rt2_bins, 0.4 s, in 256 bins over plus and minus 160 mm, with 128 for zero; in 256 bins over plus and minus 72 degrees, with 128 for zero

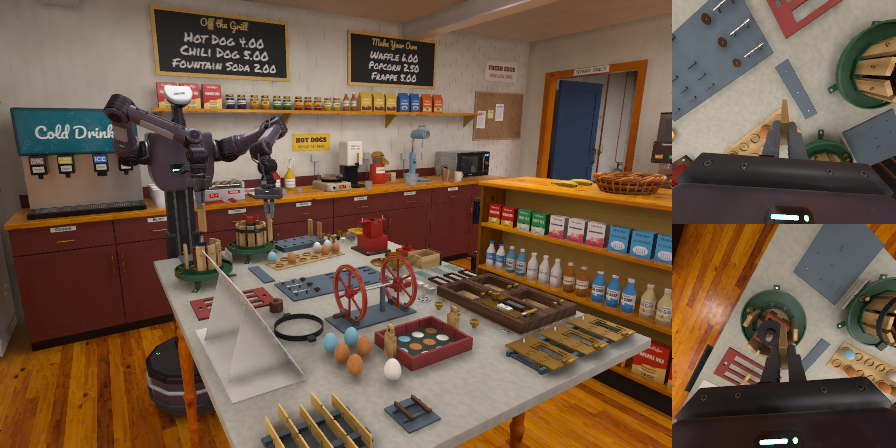R 415 1 318, 0 0 -100, -63 77 0, 10. L 538 258 269, 0 0 -100, -60 -80 0, 10. Base. Camera 2184 -367 621, -84 49 -22, 50 86 -1

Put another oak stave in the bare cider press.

0 116 111 98 128 128 205 255 128 128 128 128 128 128 255 128 128 128
